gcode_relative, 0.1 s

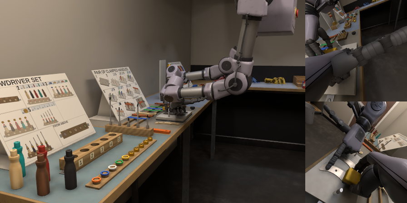R 504 -57 896, 1 0 -100, -13 99 0, 33, tips 11 21 124, 22 69 125, 5 70 125, -12 43 56, -28 40 51. L 382 12 857, -26 -5 -96, -49 87 9, 77, tips 122 -1 32, 31 -146 93, 5 -41 64, -11 -38 59, -27 -36 55. Base. Camera -133 1267 1196, 49 -86 -18, -87 -49 0

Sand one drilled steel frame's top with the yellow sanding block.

T1 G91 G1 X19.6 Y2.8 Z-1.0 A0.0 B0.0 C0.0 S18.7
T2 G91 G1 X0.0 Y0.0 Z0.0 A0.0 B0.0 C0.0 S62.0
